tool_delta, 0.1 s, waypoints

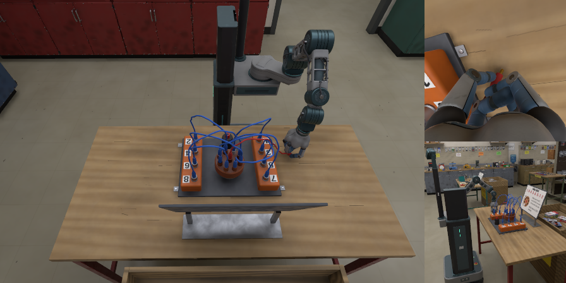R 381 958 694, -10 99 1, 53 6 -84, 11, tips 0 -11 158, -15 0 130, 0 18 157, 23 0 97. Base. Camera 990, 0 78 62, 100 0 0

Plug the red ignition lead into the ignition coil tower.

R496497478500499502489t500516490i498500497m500474485r501500502 B500500500
